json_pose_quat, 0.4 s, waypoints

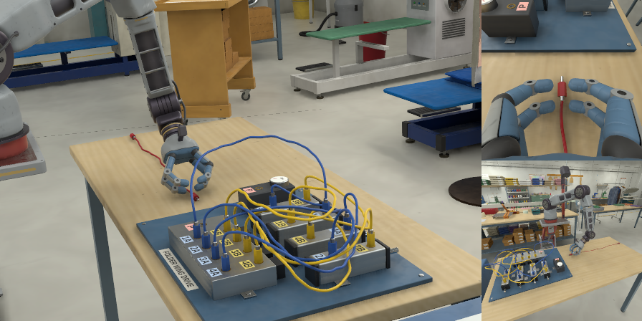R 631 86 15, 1 -74 -68, -100 -3 1, 20, tips 18 -19 131, 18 18 131, -18 18 130, -18 -18 131. Base. Camera 151 -1615 661, 32 89 -31, 93 -36 -7
{"arm": {"position": [0.631, 0.086, 0.015], "rotation": [0.284, 0.657, -0.637, 0.285], "gripper": 0.020, "thumb": [0.018, -0.019, 0.131], "index": [0.018, 0.018, 0.131], "middle": [-0.018, 0.018, 0.130], "ring": [-0.018, -0.018, 0.131]}, "base": [0.000, 0.000, 0.000]}

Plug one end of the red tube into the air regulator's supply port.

{"arm": {"position": [0.631, 0.086, 0.005], "rotation": [0.281, 0.658, -0.637, 0.285], "gripper": 0.008, "thumb": [0.018, -0.013, 0.131], "index": [0.018, 0.010, 0.131], "middle": [-0.018, 0.010, 0.130], "ring": [-0.018, -0.010, 0.131]}}
